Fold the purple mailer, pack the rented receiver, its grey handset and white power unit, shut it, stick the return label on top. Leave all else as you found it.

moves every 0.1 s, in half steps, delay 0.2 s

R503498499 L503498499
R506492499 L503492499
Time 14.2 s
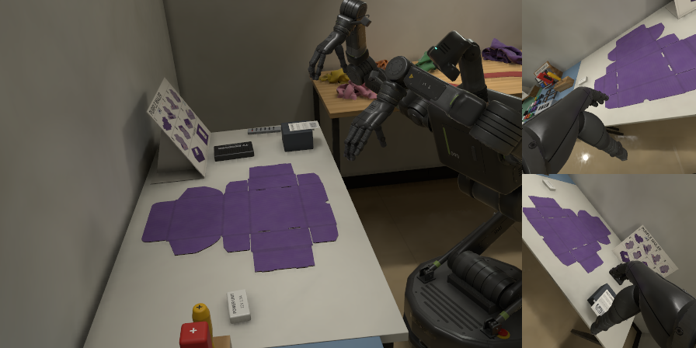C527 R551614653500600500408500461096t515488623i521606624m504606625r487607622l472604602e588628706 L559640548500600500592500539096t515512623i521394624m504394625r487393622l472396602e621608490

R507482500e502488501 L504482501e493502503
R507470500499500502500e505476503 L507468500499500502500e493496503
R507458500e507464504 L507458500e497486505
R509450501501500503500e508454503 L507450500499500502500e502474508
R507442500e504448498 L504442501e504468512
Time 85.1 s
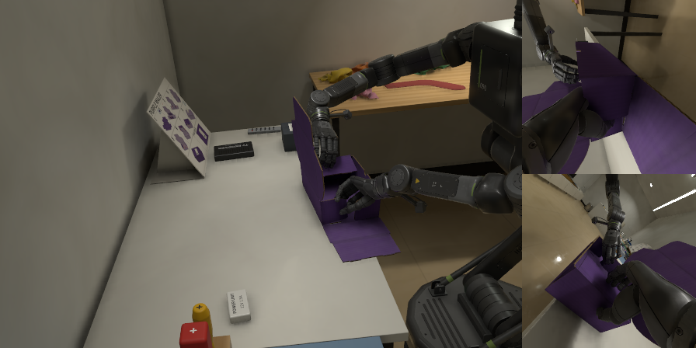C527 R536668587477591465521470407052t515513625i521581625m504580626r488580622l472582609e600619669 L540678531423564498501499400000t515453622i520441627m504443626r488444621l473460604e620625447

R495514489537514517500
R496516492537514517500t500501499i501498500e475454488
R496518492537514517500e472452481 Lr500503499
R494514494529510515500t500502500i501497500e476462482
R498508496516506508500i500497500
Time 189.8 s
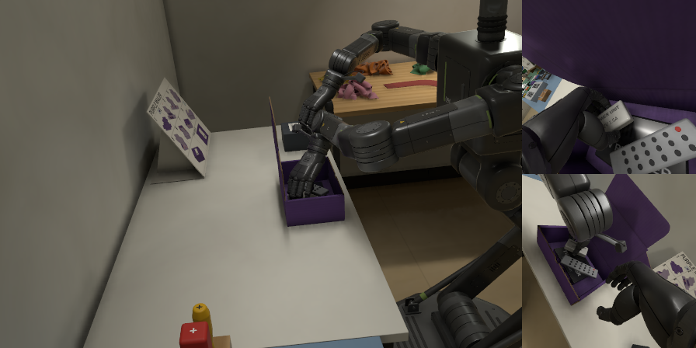C527 R534644601496600497415495448049t515515624i521579625m504578625r488579622l473581609e604592677 L514676551499600500571500570040t515480624i521425625m504425625r488425621l472426609e553613494

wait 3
L501496496
hold
Lt500472492i499515497m500507499l499501500
hold
hold
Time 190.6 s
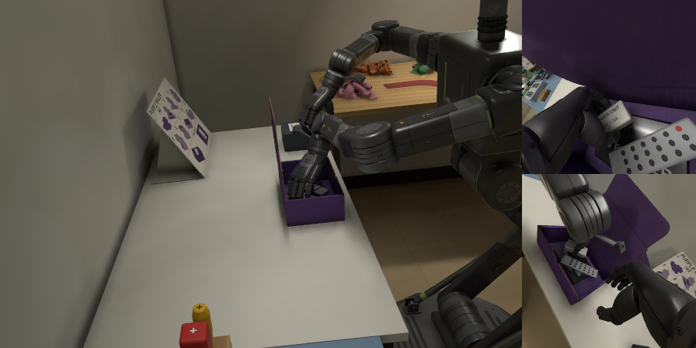C527 R534644601496600497415495448049t515515624i521579625m504578625r488579622l473581609e604592677 L514676551499600500571500570040t516480624i522425626m504425625r488425621l473426609e553614493

Lt500486497i500508499m500504499r500502500
Lt501500500i501500500m500500499r501500500l501500500
Lt500501500i500499500m500499500r500499500l501499500
Lt500501500i500498500m500498500r500498500l500498500
Lt499501500i500498500m500498500r500497500l500497500
Lt500502500i500497500m500497500r500497500l500496500
Lt499509500i500493500m500492500r500492500l500492500
Lt499507500i500495500m500494500r500494500
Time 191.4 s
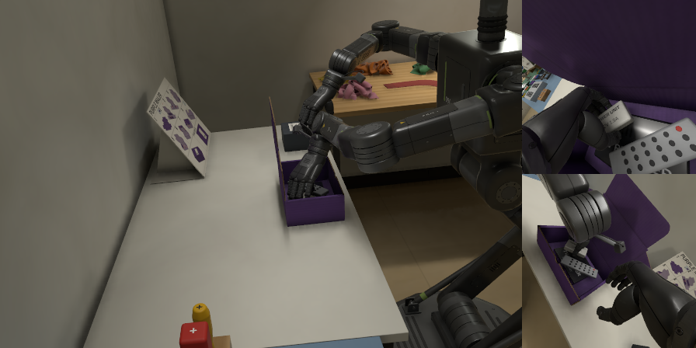C527 R534644601496600497415495448049t515515624i521579625m504578625r488579622l473581609e604592677 L514676551499600500571500570045t516483624i521423626m504423625r488423622l473425609e553614493

Lm500497500l500495500
Lt500501500l500496500
L502476497
L502434497
L504406491500504500500
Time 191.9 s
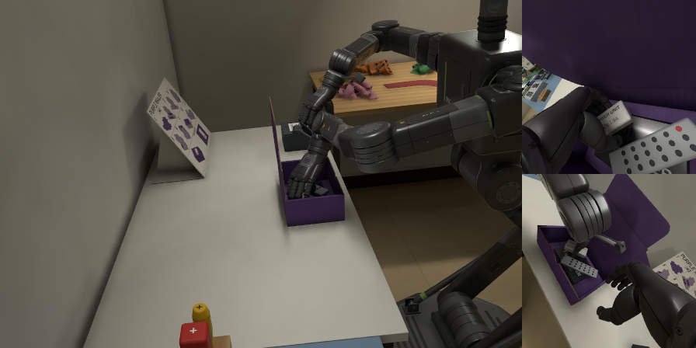C527 R534644601496600497415495448049t515515624i521579625m504578625r488579622l473581609e604592677 L514676551499600500571500570058t515490624i521417626m504417625r488416622l473415609e553614494

L509410480500510500500e488444468
L515432460500520500500e489436444
L520458441500530500500e495444417
L525474427500536500500e505462400
L526482421500538500500e514474394
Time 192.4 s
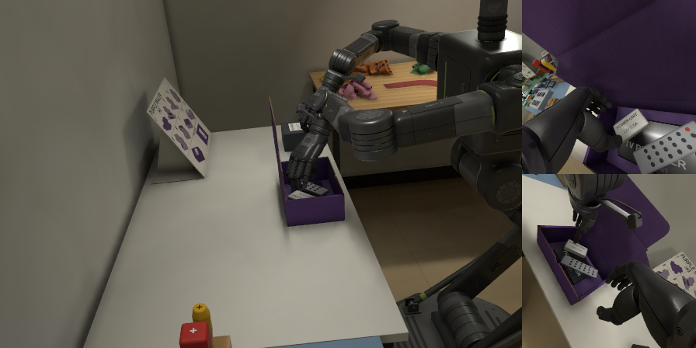C527 R534644601495600497415495448049t515515624i521579625m504578625r488579622l473581609e604592677 L516658546499600500577501563058t515490624i521417626m504417625r488416622l473414609e551603487

L525482423499538502500e521474394
L527482424499540502500
L527482424499540502500
L526480421502540501500e552494388
L526482421502538501500
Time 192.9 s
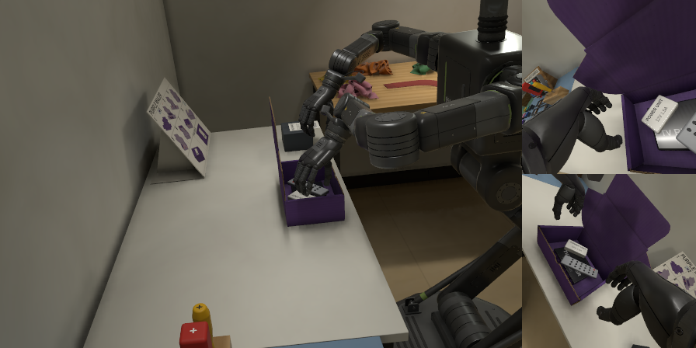C527 R534644601496600497415495448049t515515624i521579625m504578625r488579622l473581609e604592677 L522654526497600500595503531058t515490624i521417626m504417625r488416622l473414609e557595455

L526482421502540501500
L525482423499540502500
L526482421499540502500
L526482421499538502500
L526482421501538503500
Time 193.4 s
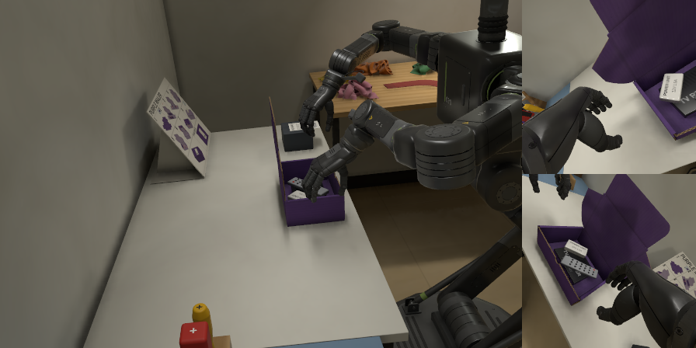C527 R534644601495600497415495448049t515515624i521579625m504578625r488579622l473581609e604592677 L528650507496600501600504498058t515490624i521417626m504417625r488416622l473414609e574593429

L525482423501540503500e611486425
L526482421500540500500e615488433
L525484423500540500500e610488448
L525484423500540500500
L520486439499532502500
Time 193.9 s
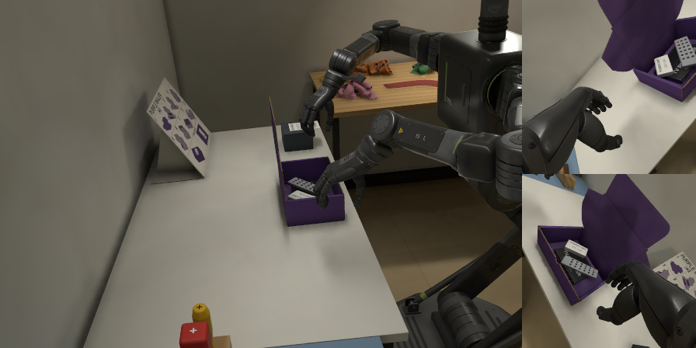C527 R534644600495600497415495448049t515515624i521579625m504578625r488579622l473581609e604592677 L535646488496600502594505466058t515490624i521417626m504417625r488416622l473414609e601590412

L509490465
L502496489500506500500
hold
hold
B499499500
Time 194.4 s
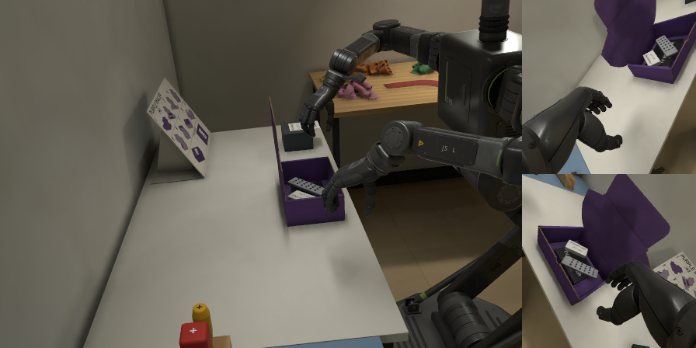C527 R534644600495600497415495448049t515515624i521579625m504578625r488579622l473581609e604592677 L537644480495600503588505453058t515490624i521417626m504417625r488416622l473414609e612590408

B493495500
B483487501
B471478501
B461471501
B454466501
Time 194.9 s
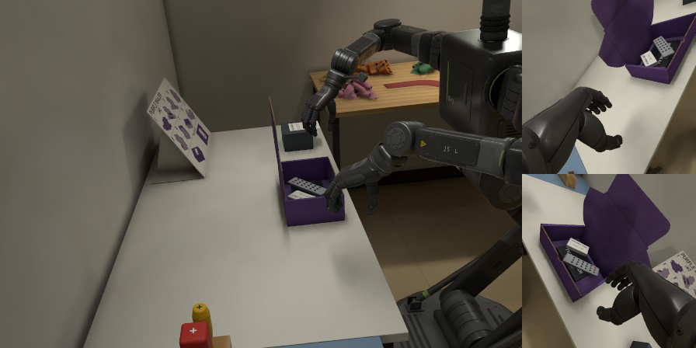C527 R539644604496600498415495448049t515515624i521579625m504578625r488579622l473581609e610592682 L543645484496600503588505453058t515490624i521417626m504417625r488416622l473414609e619590413

B454465501
B456466501
B463472501
B472479501
B485489501
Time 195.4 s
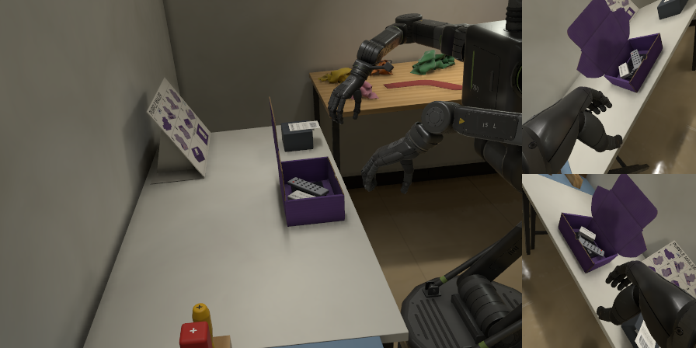C527 R563644624495600497415494447049t515515624i521579625m504578625r488579622l473581609e632592700 L567643504495600503588505453058t515490624i521417626m504417625r488416622l473414609e641590431

hold
hold
hold
hold
hold
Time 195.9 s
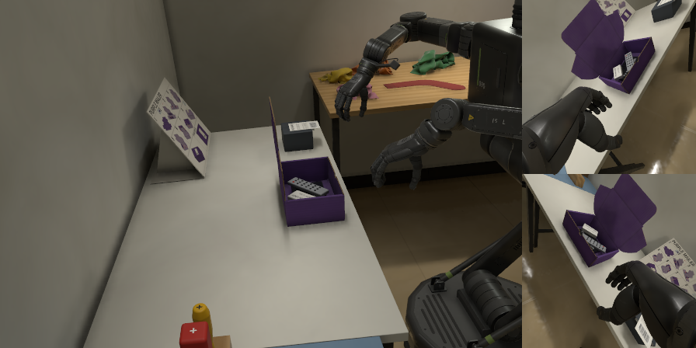C527 R565644625496600497415495447049t515515624i521579625m504578625r488579622l473581609e635592703 L570644505496600503588505453058t515490624i521417626m504417625r488416622l473414609e645590434

hold
hold
hold
hold
R469494503488508497500t500505500i500495500m500495500r500495500l500495500 L471494493512492496500t500494500i500505500m500506500r500506500l500505500
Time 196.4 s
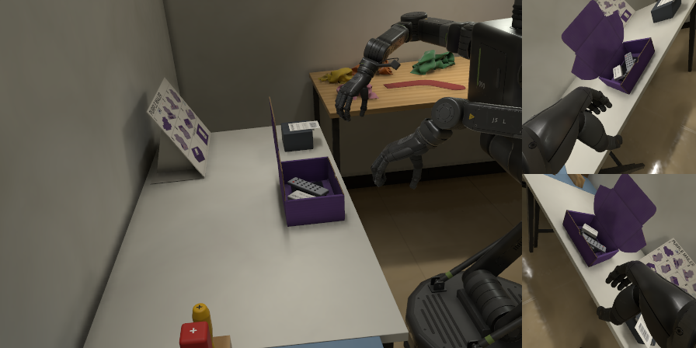C527 R566644626495600497415495447049t515515624i521579625m504578625r488579622l473581609e636592703 L570644506496600503588505453058t515490624i521417626m504417625r488416622l473414609e645590434

R441488509475516490500 L441488487526484493500t500488500i500511500m500511500r500511500l500510500
R421484510467520488500i500495500m500495500r500495500l500495500 L422484484534480492500t500495500i499502500m500501500r500506500l500506500
R420486508467520488500t500504500i500496500m500496500r500497500l500497500 L420486482534480492500t501483498i499508499m500504499r500505500l500505500
R420486508466520489500m500499500 L423486482533478491500t500499500i500504500m500504500r500503500l500501500
R423486511466522489500t501513498i500493499m500497499 L425486483533478491500t500497500m500505500r500504500l500503500
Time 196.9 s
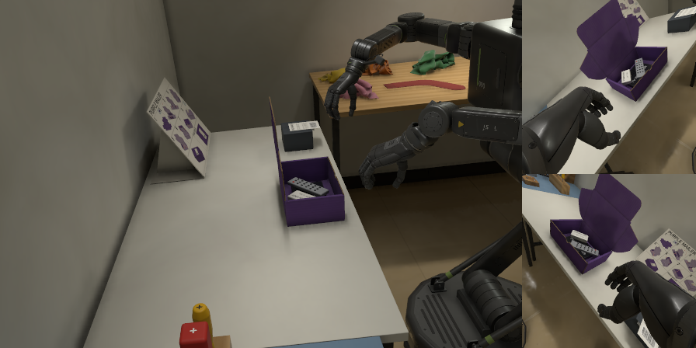C527 R555642626501598482410492457039t515519624i521574625m504573625r488574622l473576609e633592702 L560642504499598519593508463044t515482624i521423626m504423625r488424622l473422609e643590435

R426486510466522489500t500501500i500499500m500499500 L426486484534478492500i501500500m500501500l499503500
R424484509468522490500i500501500 L425486483534478492500t501487497i500507498m500502499
R424486509469520489500e462504482 L426486481534478492500t499500500i500501500m500502500l500501500e466504515
R424486509468520490500 L425486483533480494500t500495499i499504500l500501500
R424486509466522489500 L427488482532480492500t499507502i500497501
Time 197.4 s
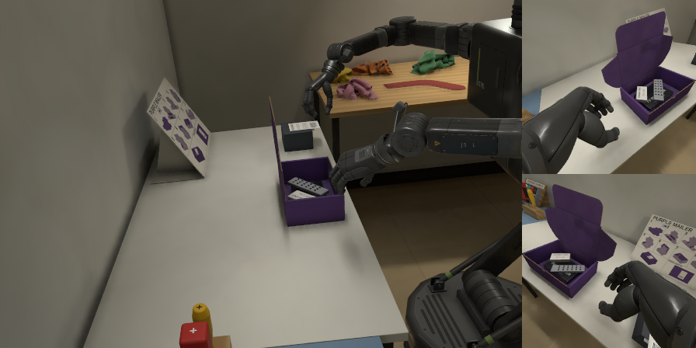C527 R536639628504589455403492476032t515524624i521571625m504571625r488572622l473574609e624594698 L541639501501589546598508483028t516472623i521431625m504427625r488428622l472426610e634592437

R425488507466522489500 L428488485532478492500t500504501
R427492501469520489500 L426490491532478492500
R425496493474520492500 L425496500529480493500t500502500
R424502477477520494500 L422504515525480495500
R424510463483520496500e443512449 L422512530518480498500e439512544
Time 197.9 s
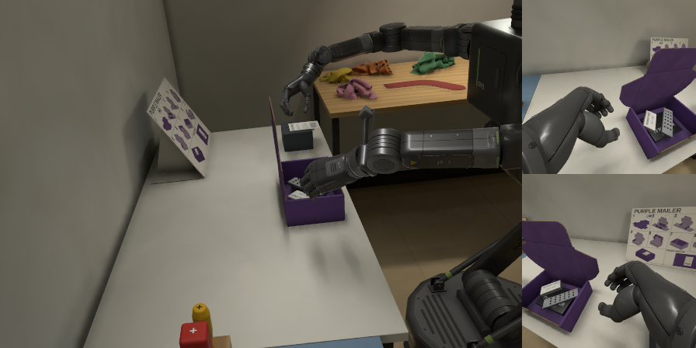C527 R517636628503573432400498494034t515522624i521571625m504571625r488572622l473574609e614597692 L522636499497573568600503502033t515477624i521429625m504429625r488428622l472426610e624595443

R423520446487518498500e435508439 L419518549512482501500
R426522438493516500500e438508434 L422522556506484502500
R452518453497512501500 L448518542502488501500
hold
hold
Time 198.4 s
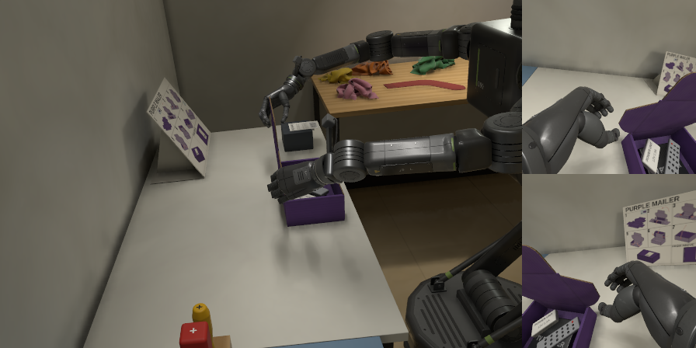C527 R497640616494564424400501509034t515522624i521571625m504571625r488572622l473574609e598601677 L501640509487564576599499517033t515478624i521429625m504429625r488428622l472426610e607600456

hold
hold
hold
L499500502
R501498498 L501500503
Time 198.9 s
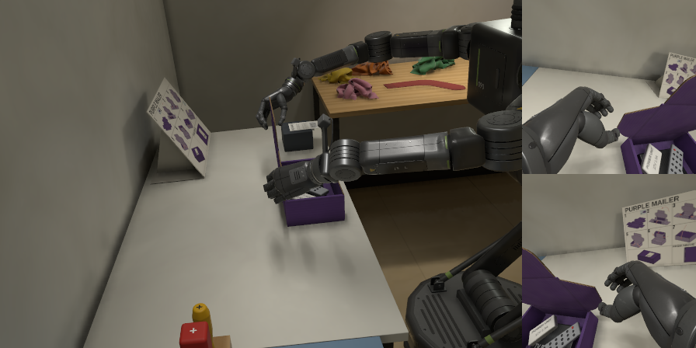C527 R497640616492564424401500510034t515522624i521571625m504571625r488572622l473574609e598601677 L501640509486565575598500518033t515478624i521429625m504429625r488428622l472426610e607599456

R501498498 L502498504
hold
hold
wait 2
Le501518503
Le502532504
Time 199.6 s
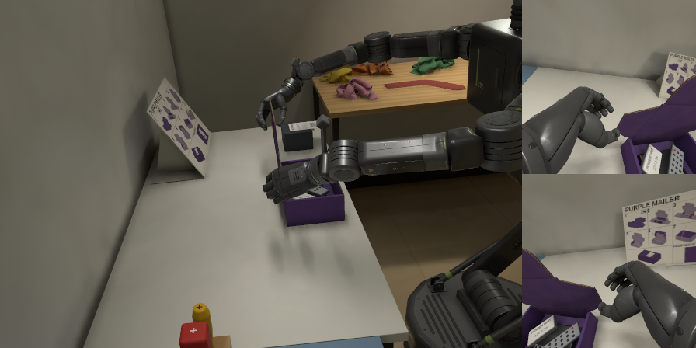C527 R496640615492564424401500510034t515522624i521571625m504571625r488572622l473574609e598601677 L501640510486565575598500518033t515478624i521429625m504429625r488428622l472426610e606599457

Le504542505
Le503542507
Le502542508
L502498501e502544511
Le500544514
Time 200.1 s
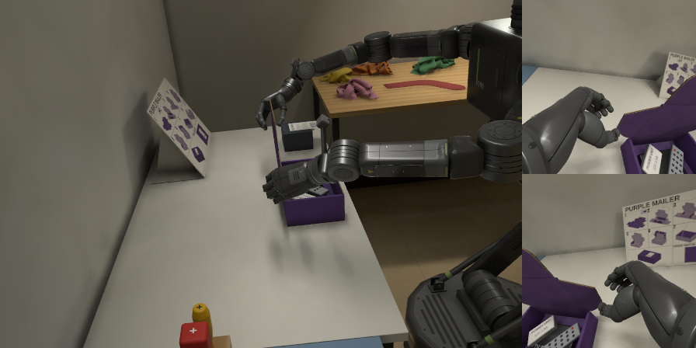C527 R496640615492564424401500510034t515522624i521571625m504571625r488572622l473574609e598601677 L501640510486565575598500518033t515478624i521429625m504429625r488428622l472426610e607606457

Le500544517
Le499544519
Le499546523
Le499546526
Le497544529
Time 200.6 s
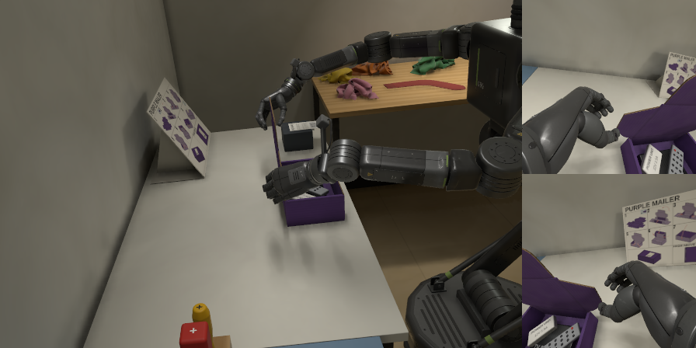C527 R496640615492564424401500510034t515522624i521571625m504571625r488572622l473574609e598601677 L500640510486565575598500518033t515478624i521429625m504429625r488428622l472426610e608616460

Le495542533
Le495540535
R504498498t500502500i500498500m500498500r500497500l500498500 L503498502t500498500i500503500m500502500r500502500l500502500e493538539
R506504477t500504500i500495500m500495500r500494500l500495500 L504506522501500498500t500495500i500505500m500505500r500505500l500505500e494532534
R507510457t500504500 L504510544t500495500i500505500
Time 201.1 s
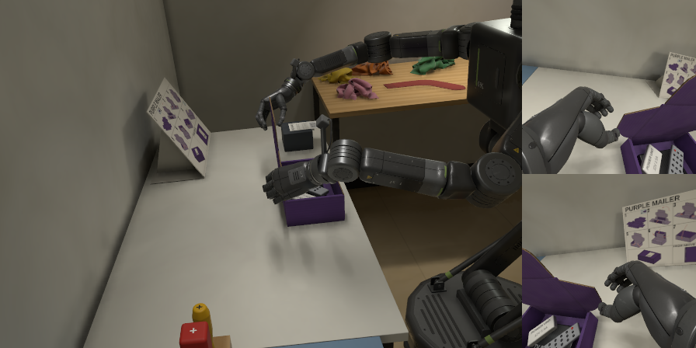C527 R496640615492564424401500510034t515522624i521571625m504571625r488572622l473574609e598601677 L500640510486564575598500518033t515478624i521429625m504429625r488428622l472426610e607627467

R507510450t500504500i500495500m500495500r500494500l500495500 L503512550t500495500i500506500m500505500r500505500l500505500
R506508463499500502500t500504500i500495500m500495500r500494500l500495500 L503508538502500501500t500496500i500505500m500505500r500505500l500505500
R506504477i500495500m500495500r500494500l500495500 L503504521t500496500i500506500m500505500r500505500l500506500
Rt500504500i500495500m500495500r500494500l500495500 L504500508t500496500i500506500m500505500r500505500l500506500
Rt500504500i500495500m500495500r500494500l500495500 Lt500496500i500506500m500505500r500505500l500506500
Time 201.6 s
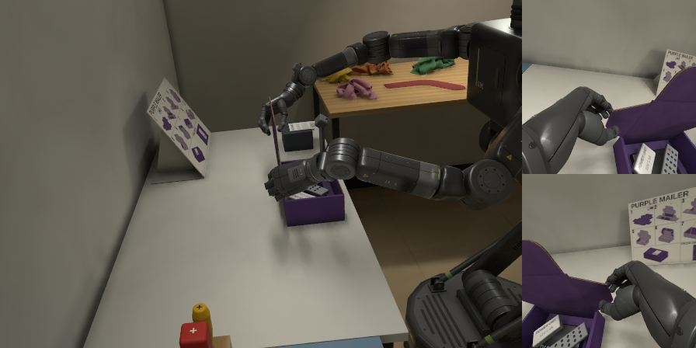C527 R497643607492564424400500510021t515528624i521564625m504563625r488563622l473567609e596601674 L501643519487564576598499518019t515471624i521437626m504436625r488436622l472434610e607633473

Rt500504500i500495500m500495500r500494500l500495500 Lt500496500i500506500m500505500r500505500l500506500
Rt500504500i500495500m500495500r500494500l500495500 Lt500496500i500506500m500505500r500505500l500506500
Rt500504500i500495500m500495500r500494499l500495500 Lt500495500i500506500m500505500r500505500l500506500
Rt500504500i500495500m500495500r500499499l500495500 Lt500495500m500505500r500505500l500505500
Rt500504500i500494500m500495500l500495500 Lt500495500m500505500r500505500
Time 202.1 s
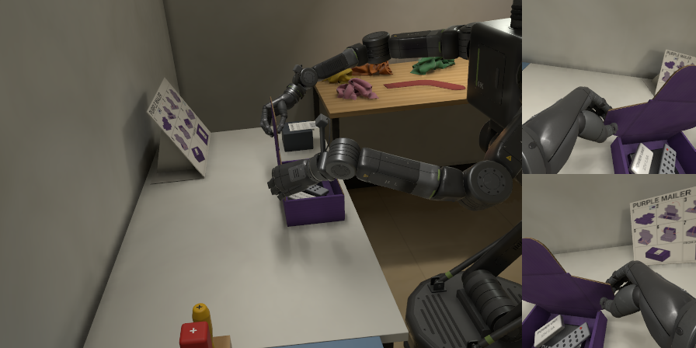C527 R497643606492564424401500510009t515533624i521557626m504557625r487555622l473560609e596601674 L501643519486564576598500518006t515466624i521445626m504443625r488442622l472442610e607633473

R507496497503508499500t500501500i500497500m500499500r500499500l500495500 L507498500498494499500t500497499i500504498m500501499r500506500l500504500
R511496498504514501500t500506498i500497498m500499499r500499500l500495500 L512498503497486501500t501490496i499507497m500502498r500502499l500504500
R517498497504520501500t501513495i499494496m500497497 L518498505496480499500t502483493i499510496m500503497r500503499
R522498496503520499500t502518493i499493496m500495497r501497499e498430499 L518498505498480499500t502480492i499510496r500503498
R522498496502518497500e501446498 L518498505498480499500m500504498
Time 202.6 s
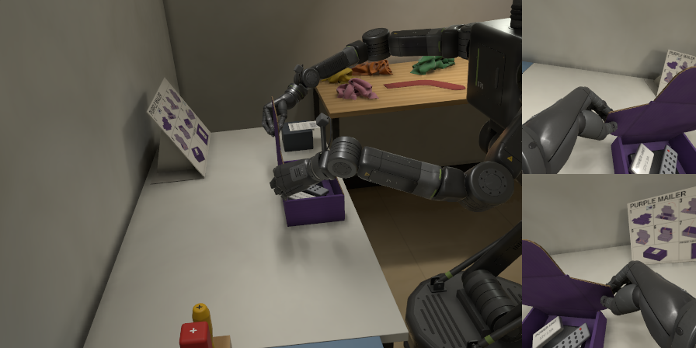C527 R498643606489565425401500515001t515536624i521551626m504553626r487553622l473552609e596597675 L502643519484565575598500522000t515464625i521450625m504447625r488448622l472449610e608634472

R521498495501518498500i499492497m500494498l500499500e505474503 L518498505498482499500t502482493
R519498493501518498500t502515495r500496498e504500505 L517496507498482499500
R519498493500520500500m501494497e510524514 L516496508498482499500
R521498490498526499500m501494497 L521498512500476500500
R527498485497534501500 L527498521502468501500
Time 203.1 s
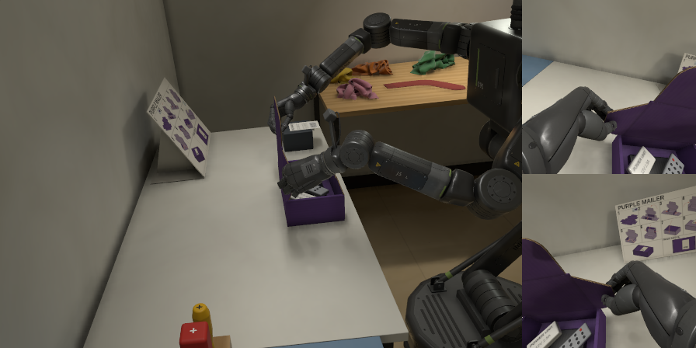C527 R502643606478567429404500530000t515539623i520551625m504553625r488554622l473550609e597587676 L505643520472566569593500538000t515462624i522450625m503447625r487448622l472451610e612637470

R532498478496538502500 L531498526503462502500e513534523
R531498475496540502500 L530498530503462502500
R530498470492540504500 L527500535507462504500
R526500465490538508500 L524500540509464508500i497512495
R526500462488536511500i500489495r501500500 L521502543512464511500
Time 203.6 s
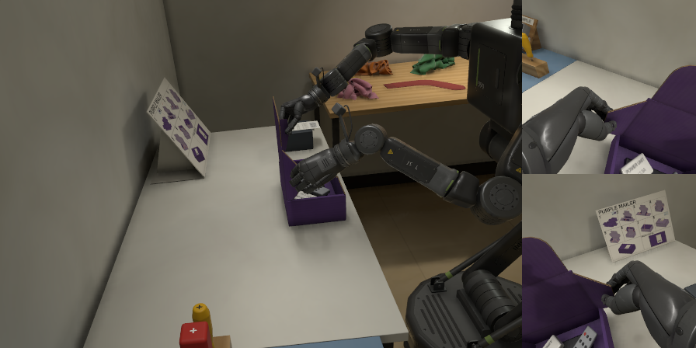C527 R508643603457566438418499557000t515539624i520553625m504552625r487552621l473550609e598598677 L511643523452565558577500564000t515461624i522448626m503448624r487449621l472451610e616646476

R525502459488536511500 L523504544511464512500i498514494m501502499
R525504456487536513500e474554446 L520508545511464512500
R521506454487536515500t499515494m500498499e476568438 L519510547510466517500t501483494i500513495m501501500
R521510454488534518500e481578434 L516514547511468519500
R522514452487530520500i499489496r499501500e489584430 L517518550511470519500i499514495m500500501e515530571
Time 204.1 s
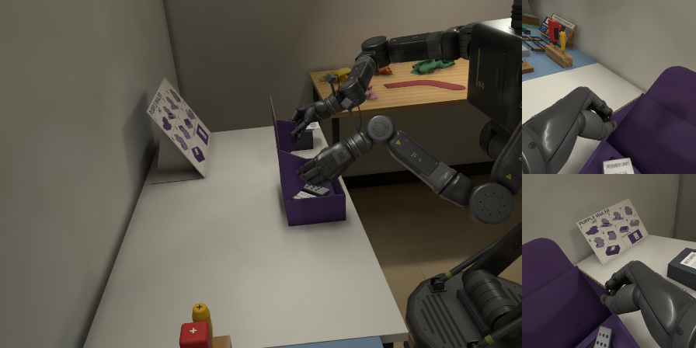C527 R512643597435556448437499578000t517539624i521554625m504551624r488551620l473550609e594606670 L515643530431556546556500583000t516461624i521447626m504449623r488451621l472451610e618654488

R536536464484520523500e514600454 L530540537513480523500e541536542
R554562481482506527500t497515494m500495498e551618486 L550566522513494528500t498483493i500516494e580544503
R559578499482490527500e576612523 L555580504513510528500m500504498e599542463
R545572511485478522500e592596543 L542574492513522523500e586524440
R524552511491478513500e574564538 L520552492510524514500e556508446
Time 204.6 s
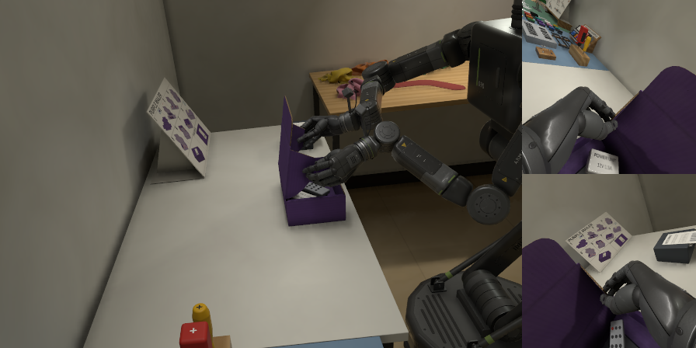C527 R518648591416537460457499590002t517538624i521557626m504555626r487552620l473550609e595628659 L521648536413536533536501593001t517461624i521444627m504446626r488451621l472451610e627663499

Rt501514495m501491496e542532521 L506530499504516505500
R501516498498492499500t502514495l496500500 Lt502484494m500506498l495499500
Rt503515495i499486495l493501501
Ri499485494l491502501 Lt503483494l492498501
Rt502514495i499486495m501491496l494503501 L497514508
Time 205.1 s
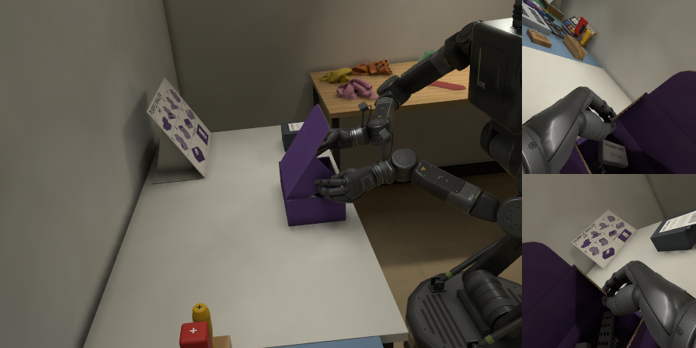C527 R525656593417523450448498586003t514538624i521557626m504555626r487552620l477549609e609641665 L527656534413522544545501589002t513462624i522445627m504445626r488451621l477452609e640666490

Rt501506498i499494498m500496498l497501500 Lt504483494m501506497l491498501
Rt499500500i499500500m500501500l500499500 Ll490498501
Rt500499500i499501500r500501500l500501500
Rt500499500i500502500m500502500r500502500l499502500 Lt504483494m500506497l487498501
Rt500498500m500502500r500503500l498503500
Rt499496500i500503499m500504500r500505500l499503500 Lt504483494l486497501
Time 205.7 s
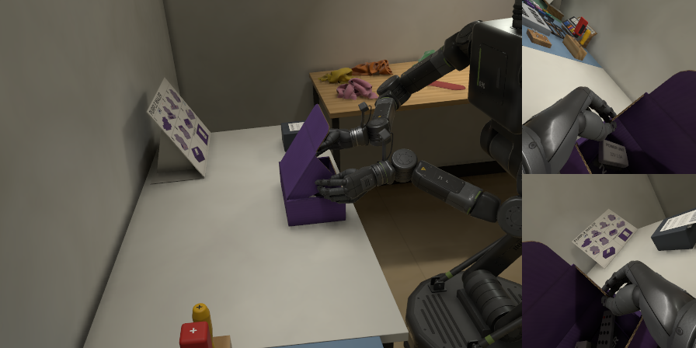C527 R525656592417523449447499585007t514536624i521559627m504556626r487552620l479549608e609641665 L527656534413522544545501589002t515462624i522445627m505445626r488451621l477451609e640667490

R497508501t500490500i500511499m500511499r500509500l495516501
Rt501485500i499516498m500513499r500515501l492525501
Rt501482500i499520497m500516499r500518501l493532500
Rt501481500i499519497m500520499r500520501l497524499
Rt500481500i500515500m500521500r500521500l500517500 Lt503484494i498518493l504505499
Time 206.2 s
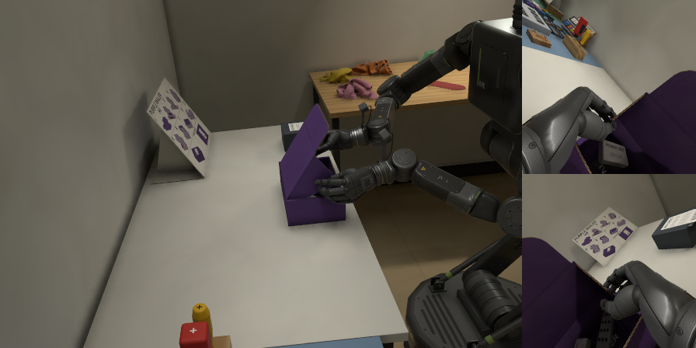C527 R525657592418524448446499584031t514524624i521572625m504569625r487565621l474569609e609641665 L527656534413522544545501589001t516462624i522445627m504446626r488451621l471447610e640667490

Rt500488500i501508501m500514500r500515500l501508500
Rt500494500m500505501
Rr500503500
Ri500499501m500499500
R502498501 Lt499482493m500503498
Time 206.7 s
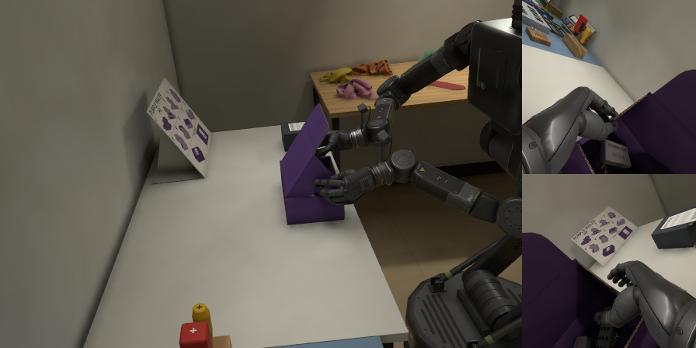C527 R524658592418524448446500584071t515504624i521590625m504590625r487589621l473591608e609641665 L527657535413523544546500589001t519462624i527446627m504447625r488451621l472450609e640667490

R527492513e525512517
R561482531501498498500e558524539
R569476549506492492500e572512561
R548470554513484485500e559482574 Lt498483493i493518492m500503499l502501499
R525466556518476481500e538448579
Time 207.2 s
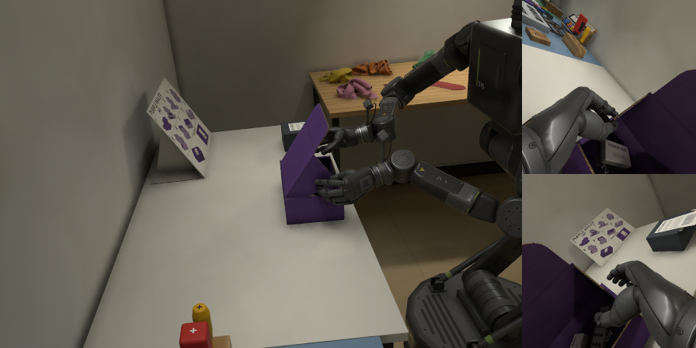C527 R532656596419526448446500584070t515504624i521589626m504589625r487590621l473591608e614643668 L527657535413523545546500589000t519462624i527446627m504447624r488451621l472450609e640667490

R517468553522472478500
R514466548522472478500 Lt500483494i500516494m501503499l501500500
R511462544522472478500
R504454537522472481500
R500446529524472482500l499500500 Lt497482493i496516493m500502499l499500500
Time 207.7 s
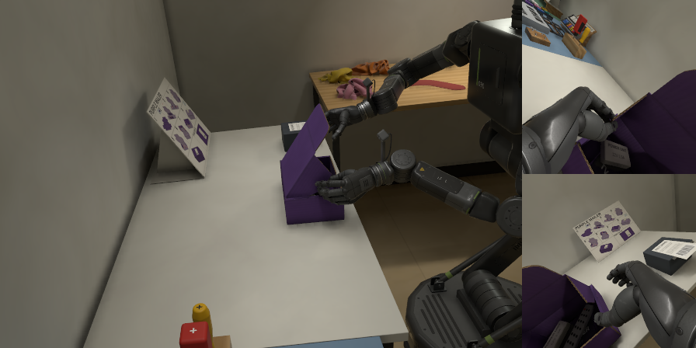C527 R538649608437547439430498571070t515504624i521589626m504589625r487590621l473591608e624631687 L527657535413523544546500589000t518463624i522447626m504447625r488451621l473450609e640666490

R492438516524470485500
R485430504525470488500
R478426497526470491500e475440505 L501504498
R477422494526468491500
R475424490527468489500
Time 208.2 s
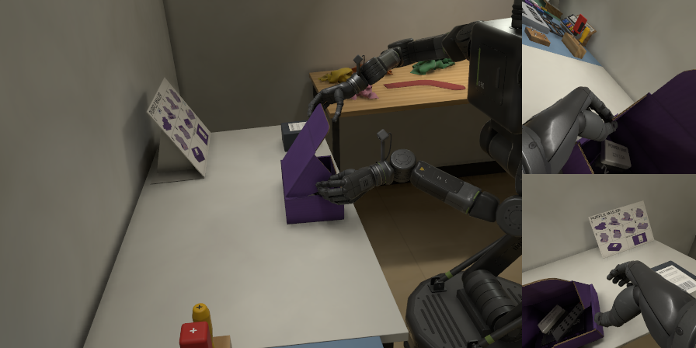C527 R538636613459566437414495551070t515504624i521589626m504589625r487590621l472591608e624613695 L527657535414523545546501589000t517463624i516448626m504448625r488451621l472450609e639666491

R476424486527468489500 Lt498483493l501501500
R476432474527470492500
R477440463529470493500
R478454439529472493500 Lt497483494
R477464419531472494500
